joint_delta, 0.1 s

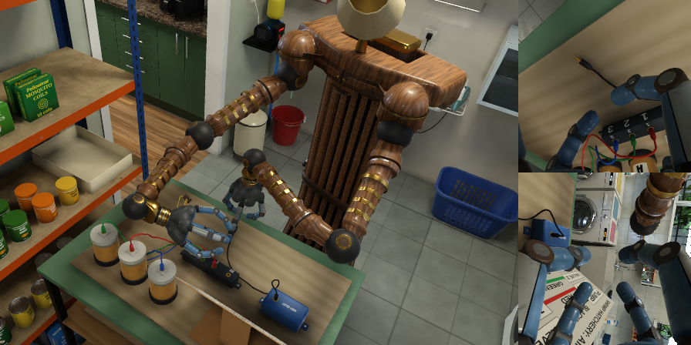R joints 13 67 -63 48 129 -101 -46, 711 79 313, -61 73 -30, 41 61 68, 56, tips 0 -38 179, 38 0 179, 0 38 179, -38 0 179. L joints 24 63 -91 122 64 -100 33, 479 -61 150, 4 -6 -100, -46 88 -7, 28, tips 0 24 163, 146 0 158, 0 -24 163, -146 0 157. Torso joints 440. Base. Camera 1339 731 1364, -58 -50 -65, -71 69 11

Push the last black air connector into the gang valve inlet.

R501500500502500501501499t500500500i500500500m500500500r500500500 L440507488450510506578501t500500500i500500500m500500500r500500500 B500500500
